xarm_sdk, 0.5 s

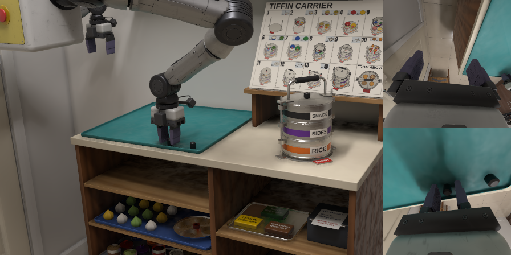R 317 -222 24, 0 -1 -100, 2 -100 1, 33. L 559 300 238, 0 0 -100, 0 -100 0, 94. Base. Camera -860 -1215 532, 76 58 -29, 60 -80 -5
right.set_servo_cartesian([317.1, -221.5, 24.5, 179.7, -0.1, 1.2])
right.set_gripper_position(295)
left.set_servo_cartesian([558.9, 299.9, 238.3, 180.0, 0.0, 0.0])
left.set_gripper_position(850)
base.move(0.0, 0.0, 0.0)

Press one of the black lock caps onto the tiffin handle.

right.set_servo_cartesian([317.3, -221.6, 22.3, 180.0, 0.2, 1.2])
right.set_gripper_position(0)
left.set_servo_cartesian([559.0, 299.7, 238.5, 179.9, 0.0, 0.0])
base.move(-0.1, 0.0, 0.0)
